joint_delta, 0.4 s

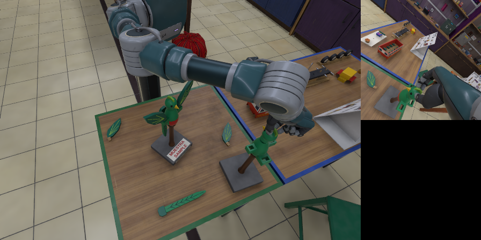R joints 105 24 -96 41 -53 77 128, 704 -116 328, 0 -2 -100, 37 93 -2, 12, tips 15 33 124, 24 60 125, 7 61 125, -10 40 66, -21 39 60. Torso joints 704. Base. Camera 729 -495 748, -41 40 -81, 67 74 3

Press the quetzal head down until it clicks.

R490503498506498494499501t500500500i500500500m500501502r500500500l500500501 B500500500
